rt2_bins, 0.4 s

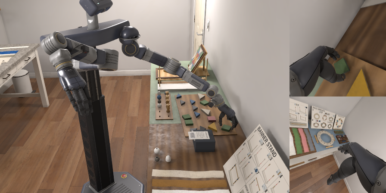R 545 -404 537, 3 0 -100, 100 -9 3, 96, tips 15 -12 123, 21 106 124, 4 106 125, -13 107 122, -28 104 102. L 607 519 36, 0 0 -100, -96 -28 0, 57, tips 15 -11 125, 24 -83 125, 6 -83 125, -10 -40 66, -22 -40 59. Base. Camera 1355 -818 1009, -67 59 -46, 68 73 -4

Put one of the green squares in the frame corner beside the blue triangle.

0 128 128 128 128 128 128 0 128 128 128 128 128 128 128 128 128 128 128 128 128 128 128 128 128 122 128 128 128 104 128 128 128 128 128 128 128 128 128 128 128 128 128 128 128 128 128 128
